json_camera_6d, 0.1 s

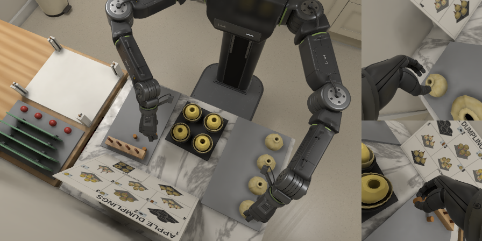R -102 51 1000, 5 37 93, -10 93 -37, 10, tips 13 28 104, 20 50 105, 6 51 105, -8 34 51, -18 33 46. L 247 301 872, 5 37 93, 71 -66 22, 33, tips 12 -16 105, 20 -62 105, 5 -62 105, -8 -34 56, -18 -33 51. Base. Camera 1017, -5 -37 -93
{"right": {"position": [-0.102, 0.051, 1.000], "rotation": [0.994, 0.072, -0.082, -0.097, 0.926, -0.365], "gripper": 0.010, "thumb": [0.013, 0.028, 0.104], "index": [0.020, 0.050, 0.105], "middle": [0.006, 0.051, 0.105], "ring": [-0.008, 0.034, 0.051], "little": [-0.018, 0.033, 0.046]}, "left": {"position": [0.247, 0.301, 0.872], "rotation": [-0.699, -0.650, 0.297, 0.713, -0.665, 0.223], "gripper": 0.033, "thumb": [0.012, -0.016, 0.105], "index": [0.020, -0.062, 0.105], "middle": [0.005, -0.062, 0.105], "ring": [-0.008, -0.034, 0.056], "little": [-0.018, -0.033, 0.051]}, "base": [0.000, 0.000, 0.000]}

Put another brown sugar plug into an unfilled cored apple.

{"right": {"position": [-0.055, 0.032, 0.979], "rotation": [0.994, 0.070, -0.083, -0.096, 0.927, -0.363], "gripper": 0.000, "thumb": [0.013, 0.038, 0.101], "index": [0.019, 0.047, 0.104], "middle": [0.005, 0.045, 0.103], "ring": [-0.008, 0.034, 0.049], "little": [-0.018, 0.034, 0.045]}, "left": {"position": [0.247, 0.301, 0.872], "rotation": [-0.699, -0.650, 0.298, 0.713, -0.664, 0.224], "gripper": 0.033, "thumb": [0.012, -0.017, 0.104], "index": [0.020, -0.062, 0.105], "middle": [0.006, -0.062, 0.105], "ring": [-0.008, -0.034, 0.055], "little": [-0.018, -0.033, 0.051]}, "base": [0.000, 0.000, 0.000]}
